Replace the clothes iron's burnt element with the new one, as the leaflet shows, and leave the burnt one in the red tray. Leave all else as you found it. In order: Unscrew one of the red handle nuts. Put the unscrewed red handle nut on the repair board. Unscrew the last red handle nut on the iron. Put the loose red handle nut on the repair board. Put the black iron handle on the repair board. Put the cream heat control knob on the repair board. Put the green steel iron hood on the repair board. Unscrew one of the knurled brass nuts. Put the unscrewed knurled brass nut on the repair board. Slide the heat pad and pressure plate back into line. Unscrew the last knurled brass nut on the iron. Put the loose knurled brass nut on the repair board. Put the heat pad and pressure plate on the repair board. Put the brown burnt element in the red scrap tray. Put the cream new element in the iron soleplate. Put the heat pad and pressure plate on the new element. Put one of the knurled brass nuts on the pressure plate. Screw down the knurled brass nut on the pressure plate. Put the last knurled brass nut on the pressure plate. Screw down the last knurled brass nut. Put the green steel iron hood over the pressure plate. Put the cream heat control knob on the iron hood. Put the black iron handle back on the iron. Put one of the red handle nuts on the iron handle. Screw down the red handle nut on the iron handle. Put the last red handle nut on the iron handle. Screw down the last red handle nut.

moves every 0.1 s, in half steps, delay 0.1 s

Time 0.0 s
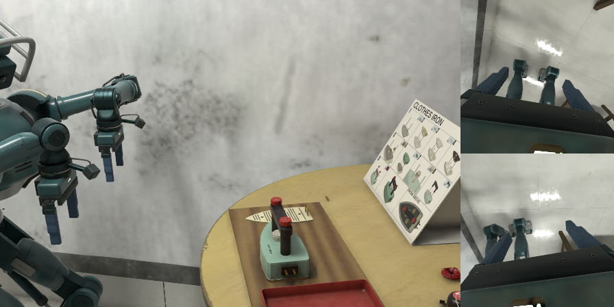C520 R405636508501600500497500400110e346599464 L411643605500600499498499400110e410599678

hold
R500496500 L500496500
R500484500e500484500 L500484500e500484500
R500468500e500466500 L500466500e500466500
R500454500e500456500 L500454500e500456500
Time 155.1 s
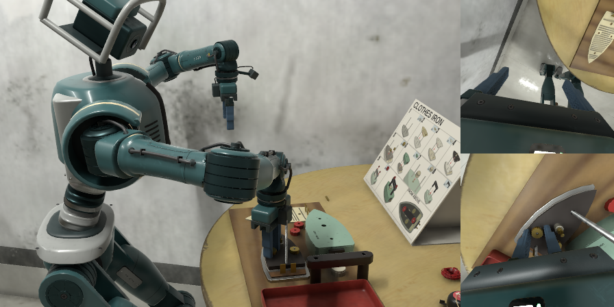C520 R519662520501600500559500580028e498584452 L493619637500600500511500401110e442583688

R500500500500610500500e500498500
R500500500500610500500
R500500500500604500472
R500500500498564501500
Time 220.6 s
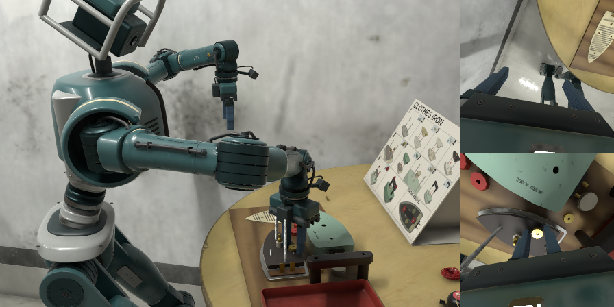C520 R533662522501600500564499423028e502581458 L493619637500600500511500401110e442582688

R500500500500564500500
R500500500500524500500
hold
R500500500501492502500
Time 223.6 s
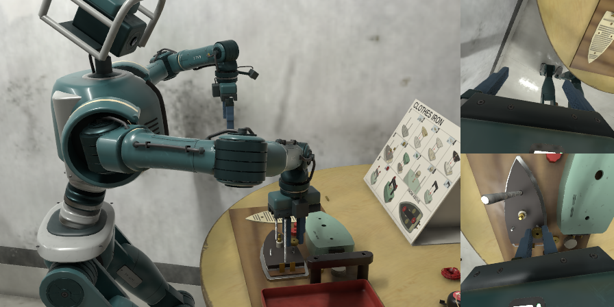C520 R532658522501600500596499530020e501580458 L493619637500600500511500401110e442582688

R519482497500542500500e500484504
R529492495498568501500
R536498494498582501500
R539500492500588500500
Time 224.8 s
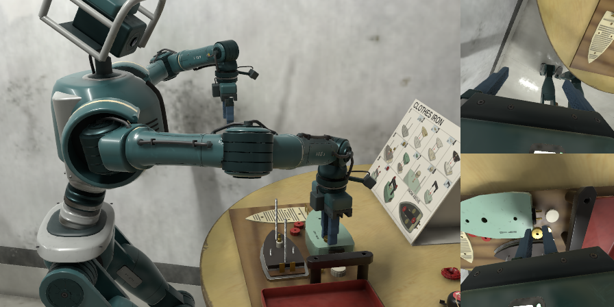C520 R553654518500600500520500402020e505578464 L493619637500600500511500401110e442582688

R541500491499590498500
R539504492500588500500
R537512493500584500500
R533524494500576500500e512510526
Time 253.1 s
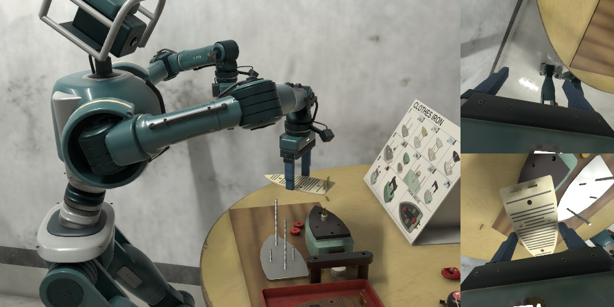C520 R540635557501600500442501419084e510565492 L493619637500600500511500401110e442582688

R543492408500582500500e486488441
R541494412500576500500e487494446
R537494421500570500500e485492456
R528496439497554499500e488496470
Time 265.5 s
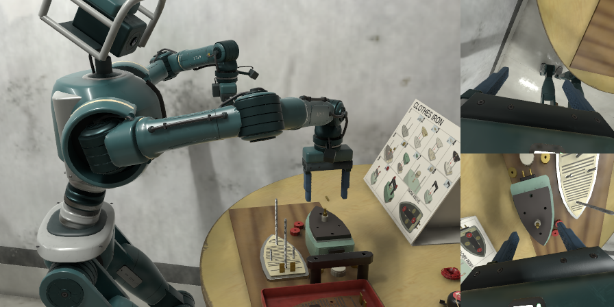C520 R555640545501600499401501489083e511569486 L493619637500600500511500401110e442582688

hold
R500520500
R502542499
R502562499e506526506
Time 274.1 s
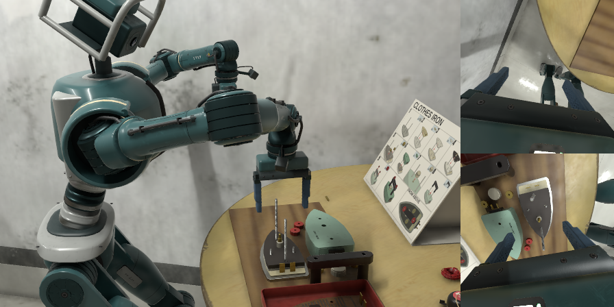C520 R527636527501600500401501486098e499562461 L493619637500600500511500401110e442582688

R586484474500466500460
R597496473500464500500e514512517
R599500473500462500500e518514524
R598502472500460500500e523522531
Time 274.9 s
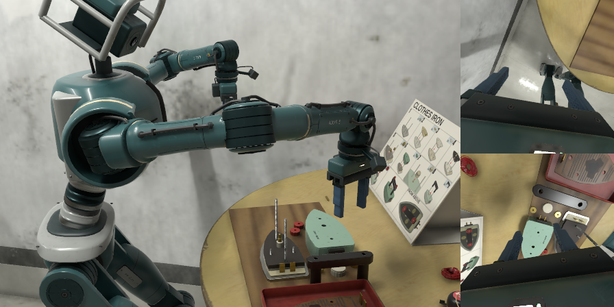C520 R564636516500600500421500439059e506569469 L493619637500600500511500401110e442582688

R510582497499496498500
R503594501
R500588500
R500568500e505528509
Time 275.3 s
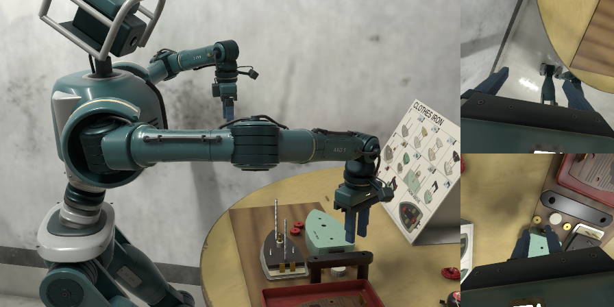C520 R567654515500600500423500437031e508578472 L493619637500600500511500401110e442582688

R500540500
R500516500
R500504500
hold
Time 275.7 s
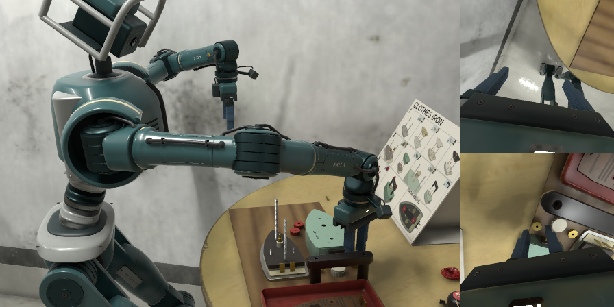C520 R567662515501600500423500437031e509583473 L493619637500600500511500401110e442582688

hold
R500514500
R500528500
R500530500
R502524499
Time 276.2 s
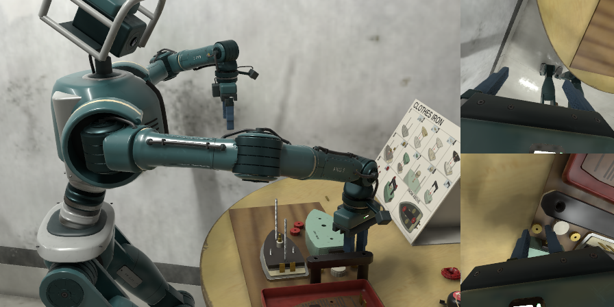C520 R567666515501600499423500437031e509585474 L493619637500600500511500401110e442582688

R500520500
R500514500
R500506500
R500502500
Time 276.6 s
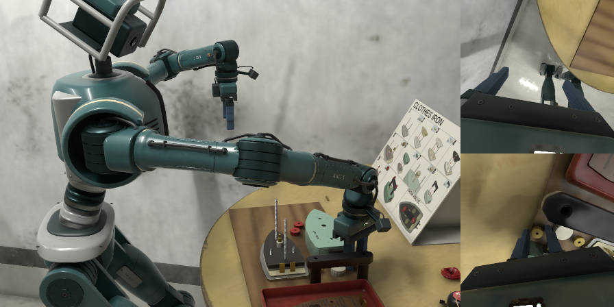C520 R567669515501600500423500437031e509587474 L493619637500600500511500401110e442582688

R500500500500500500469
hold
R500500500
hold
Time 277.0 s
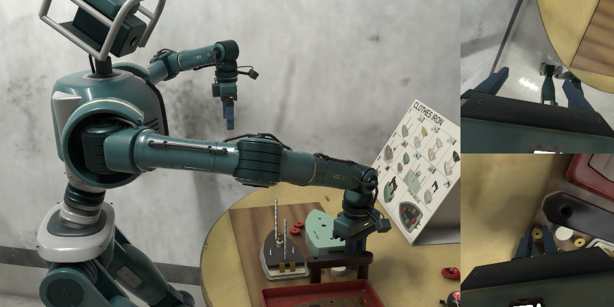C520 R567669515501600500423500437021e509587474 L493619637500600500511500401110e442582688

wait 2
R500478500
R500454500
R498436501500496500500
R492432502500486500500e492458486
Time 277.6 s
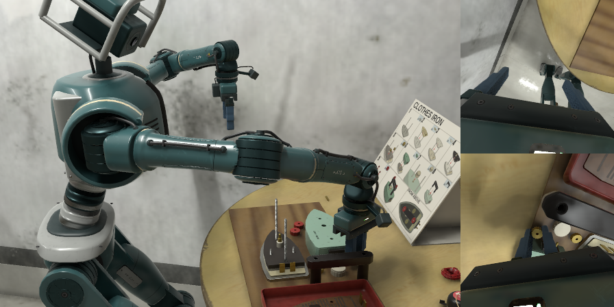C520 R567665515501600500423500437020e509585473 L493619637500600500511500401110e442582688

R481440503500458500500e489460481
R469456506501430502500e490476478
R461476508501416502500e488488474
R458490507500412500500e490492478
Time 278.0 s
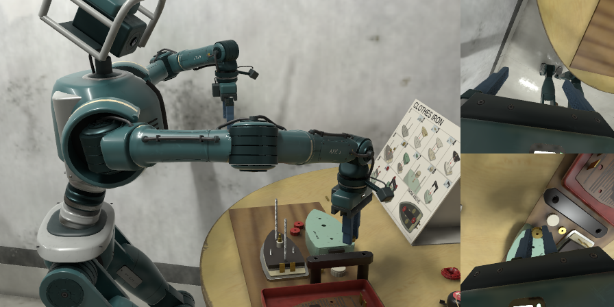C520 R563652516501600500445500416020e507578469 L493619637500600500511500401110e442582688

R459496509500410500500e491498480
R459498509501410502500e489496479
R457500510501410502500
R458500507500410500500
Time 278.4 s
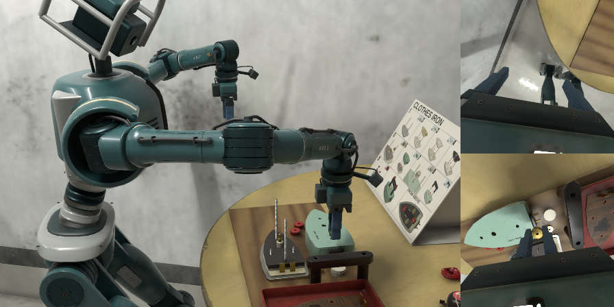C520 R554651518500600500510500400020e505576464 L493619637500600500511500401110e442582688

R459500509500408500500
R459502509500408500500e492500486
R459500509500410500500e493496488
R458498507500410500500e493498488
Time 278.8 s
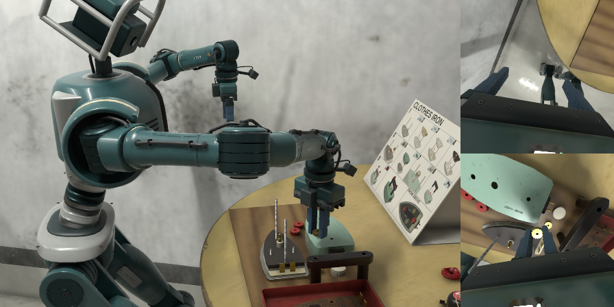C520 R545651520501600500572499430020e503577460 L493619637500600500511500401110e442582688

R458500507500410500500e492496489
R461502508500414500500e493496492
R469500506500428500500
R475498504501446502500
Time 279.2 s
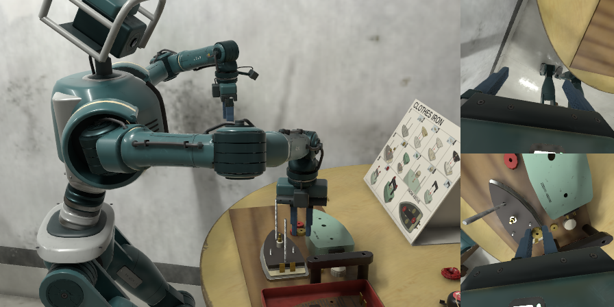C520 R536651522501600499600499490020e501576458 L493619637500600500511500401110e442583688

R486500503501470502500
R496500502500490500500
hold
hold
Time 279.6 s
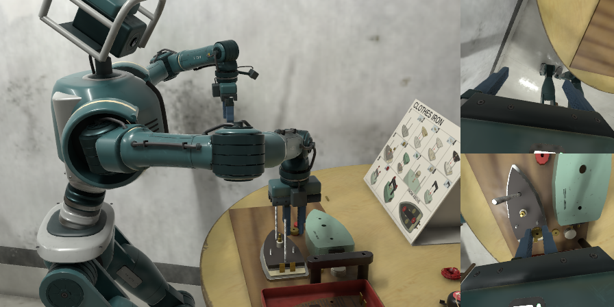C520 R532651522501600500599500516020e501576457 L493619637500600500511500401110e442582688

R500522500500492500500
R500540500500482500500
R500540500502484499500
R500530500502490499500
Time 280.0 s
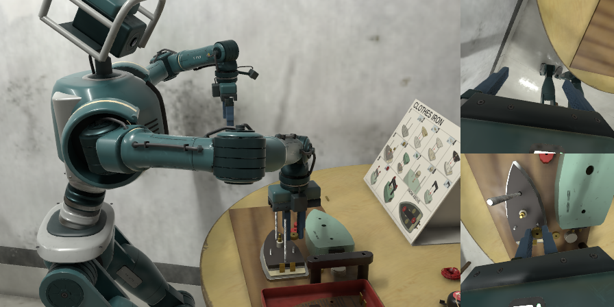C520 R532655522500600500597500523020e501579458 L493619637500600500511500401110e442582688

R500522500
R500516500
hold
hold
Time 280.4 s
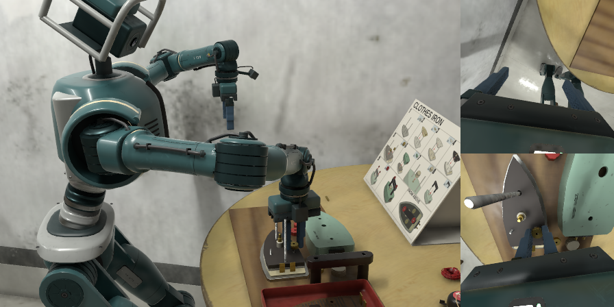C520 R532661522501600500596499527020e502581458 L493619637500600500511500401110e442582688

hold
R500508500500496500500
R500514500500500500500
R500510500500540500500e504498507
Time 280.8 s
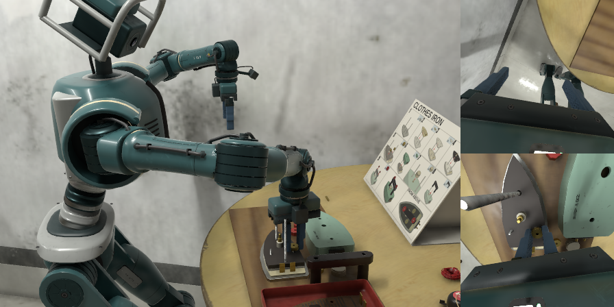C520 R532662522501600500596499528020e502582458 L493619637500600500511500401110e442582688

R500504500500586500500
R500504500500606500500
R500504500500610500500
R500502500500612500500e500498500
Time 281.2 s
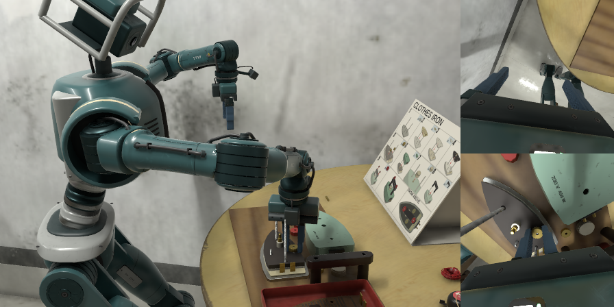C520 R532662522501600500594499467020e502582458 L493619637500600500511500401110e442582688

R500502500501612502500
R500502500499610503500
R500502500498602501510e502500504
R500502500500564500508
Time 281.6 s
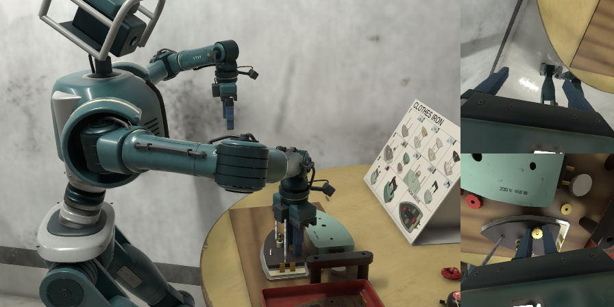C520 R532662522501600500539499408020e502582458 L493619637500600500511500401110e442582688

hold
R500500500500504500500
R500498500500492500500
R500500500500452500500
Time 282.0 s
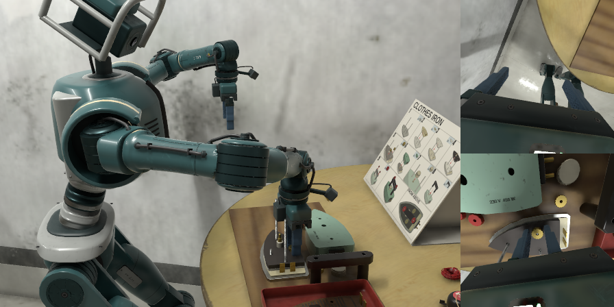C520 R532662522501600500522499402028e502582458 L493619637500600500511500401110e442582688

R500500500500412500500
R500500500500394500500e500496500
R500500500500390500500
R500498500500390500500
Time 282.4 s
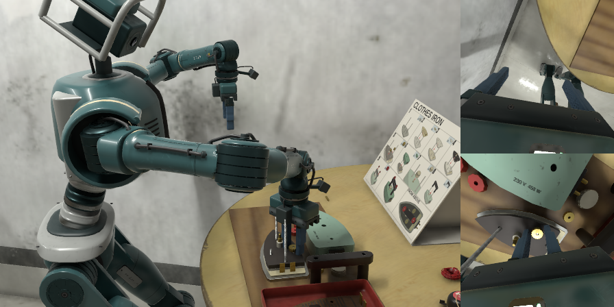C520 R532662522501600500576499435028e502582458 L493619637500600500511500401110e442582688

R500500500500390500500e500496500
R500500500500390500500
R500500500500398500472
R500500500500436500500
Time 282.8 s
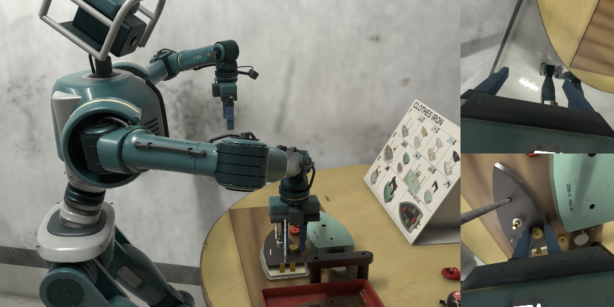C520 R532662522501600500599499513028e502582458 L493619637500600500511500401110e442582688

hold
R500500500500496500500
R500500500500508500500
R500500500500546500500e499496498
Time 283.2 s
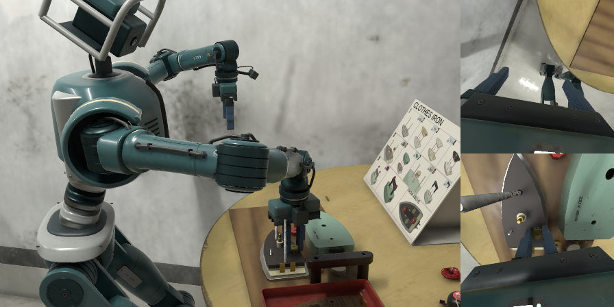C520 R532662522501600499595500531020e502582458 L493619637500600500511500401110e442582688

R500500500500588500500
R500500500500606500500e499498498
R500500500500610500500
R500500500500612500500e500498500
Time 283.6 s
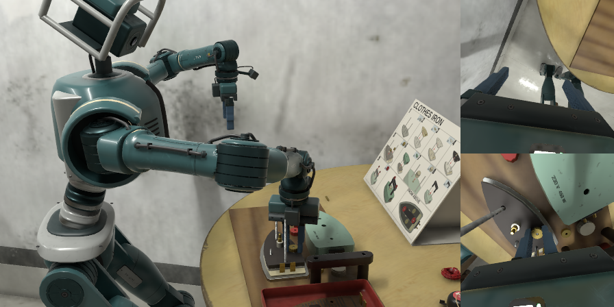C520 R532662522501600500594499467020e502582458 L493619637500600500511500401110e442582688

R500500500500610500500
R500500500500610500500
R500500500500604500510e500500500
R500500500500564500508
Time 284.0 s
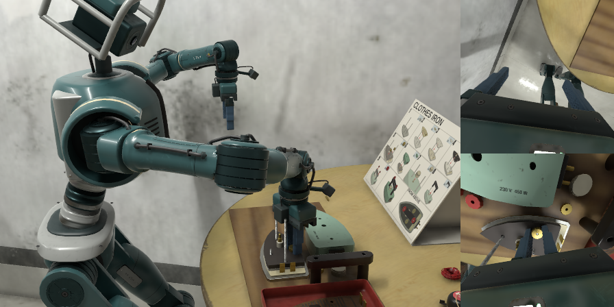C520 R532662522501600500539500408020e502583458 L493619637500600500511500401110e442582688

R500500500500522500500
hold
R500500500500492500500
R500500500500454500500
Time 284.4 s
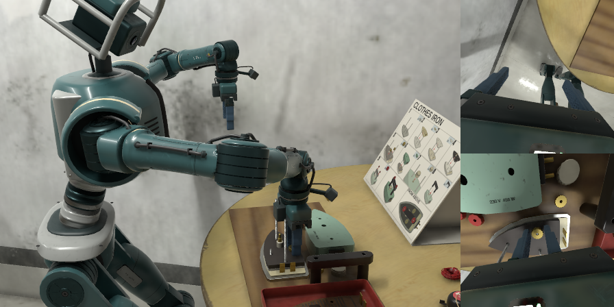C520 R532662522501600500522500402028e502582458 L493619637500600500511500401110e442582688

R500500500500412500500
R500500500500392500500e500498500
R500500500500390500500
R500500500500390500500e501494502
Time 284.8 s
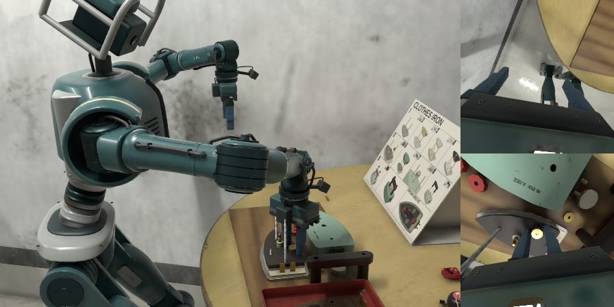C520 R532662522501600500576499436028e502582458 L493619637500600500511500401110e442582688

R500500500500390500500
R500500500500390500500
R500500500500396500472e500500500
R500500500500436500500
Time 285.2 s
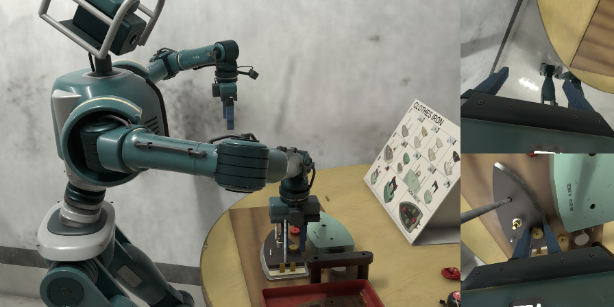C520 R532662522500600500599500512028e502582458 L493619637500600500511500401110e442581688

R500500500500478500500
hold
R500500500500508500500
R500500500500546500500
